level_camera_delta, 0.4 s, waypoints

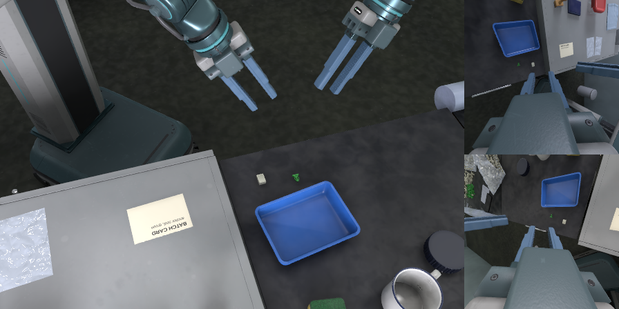R 56 530 477, 54 84 -4, -81 51 -29, 28. L 179 530 510, -44 84 -32, -84 -51 -18, 28. Camera 820, 1 83 56, 100 -1 0

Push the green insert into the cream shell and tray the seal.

R500594500500500500500 L500593500
